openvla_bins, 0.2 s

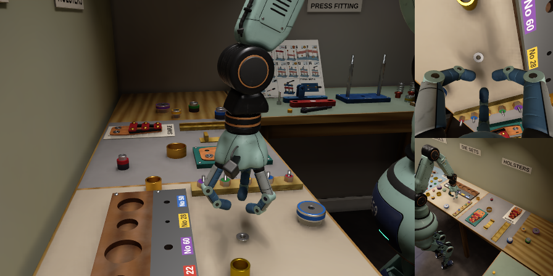R 59 125 627, 0 94 34, -70 -24 67, 33, tips 0 -25 132, 21 12 133, -21 12 132. Base. Camera 379, 0 -94 -33

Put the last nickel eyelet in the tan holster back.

130 150 118 128 128 128 59 128 128 128 128 128 128 128 128 128 128 128 128
